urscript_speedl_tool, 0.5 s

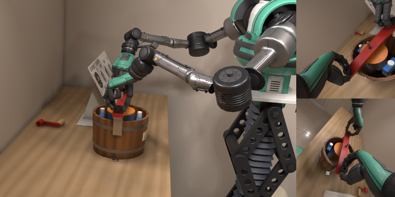R -56 430 1548, 0 100 1, -25 0 -97, 26, tips 17 26 124, 24 68 126, 7 68 125, -9 41 57, -22 42 51. L -65 433 1302, 0 100 1, 95 0 -31, 26, tips 13 -27 125, 24 -68 125, 6 -68 125, -9 -42 57, -21 -40 52. Base. Camera 645, 2 29 96, 100 -8 0

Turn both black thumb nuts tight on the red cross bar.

speedl(in_tool([-0.001, 0.000, 0.001, 0.01, 0.00, -1.41]), a=5) # right
rq_move(168) # right
set_thumb([0.001, -0.004, 0.000]) # right
set_index([0.000, 0.006, -0.002]) # right
set_middle([0.000, 0.007, -0.001]) # right
set_ring([0.000, 0.000, 0.002]) # right
set_little([-0.001, 0.000, 0.002]) # right
speedl(in_tool([0.000, 0.000, 0.000, 0.01, 0.00, -1.40]), a=5) # left
rq_move(156) # left
set_thumb([0.001, 0.014, -0.002]) # left
set_index([0.000, -0.007, 0.000]) # left
set_middle([0.000, -0.008, 0.000]) # left
set_ring([0.000, 0.002, 0.010]) # left
set_little([-0.001, 0.001, 0.009]) # left
set_base([0.000, 0.000, 0.000])
